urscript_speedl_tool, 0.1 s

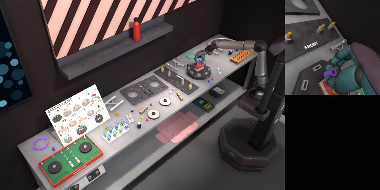R 496 1415 2013, -1 100 1, -93 -1 36, 9, tips 15 34 123, 24 58 125, 7 59 125, -10 43 56, -22 42 51. Base. Camera 1588, -1 67 75, 100 1 0

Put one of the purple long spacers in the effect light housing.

speedl(in_tool([-0.038, 0.010, -0.016, 0.01, 0.00, 0.09]), a=5)
rq_move(255)
set_thumb([0.000, 0.000, 0.000])
set_index([0.000, 0.000, 0.000])
set_middle([0.000, 0.000, 0.000])
set_ring([0.000, 0.000, 0.000])
set_little([0.000, 0.000, 0.000])
set_base([0.000, 0.000, 0.00])
